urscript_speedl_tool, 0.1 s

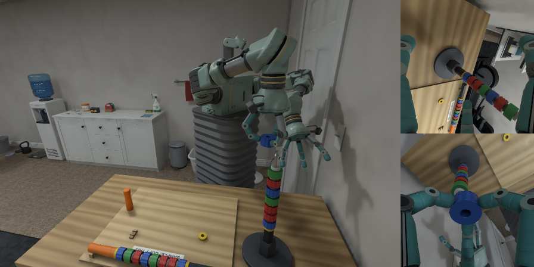R 179 226 515, 0 100 0, -22 0 97, 35, tips 0 -27 132, 22 13 132, -21 12 133. L 369 374 657, 6 78 -63, 56 -55 -62, 142, tips 0 82 147, 71 -41 147, -71 -41 147. Base. Camera 671, -1 35 94, 100 4 0

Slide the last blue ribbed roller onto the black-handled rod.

speedl(in_tool([-0.048, -0.009, 0.031, 0.00, 0.00, 0.00]), a=5) # right
rq_move(219) # right
set_thumb([0.000, 0.000, 0.000]) # right
set_index([0.000, 0.000, 0.000]) # right
set_middle([0.000, 0.000, 0.000]) # right
speedl(in_tool([0.000, 0.000, 0.000, 0.00, 0.00, 0.00]), a=5) # left
rq_move(0) # left
set_thumb([0.000, 0.000, 0.000]) # left
set_index([0.000, 0.000, 0.000]) # left
set_middle([0.000, 0.000, 0.000]) # left
set_base([0.000, 0.000, 0.00])
